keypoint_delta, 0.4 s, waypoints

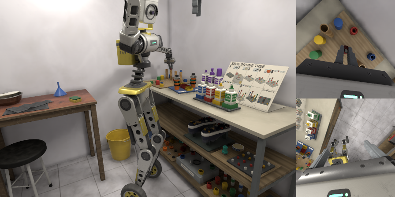R 228 -114 939, 0 100 0, -37 0 -93, 110. L 241 304 2085, 19 91 36, 89 0 -46, 12. Base. Camera 1231, -1 30 96, 100 4 0

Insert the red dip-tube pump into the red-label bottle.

L502379494490501504511501494
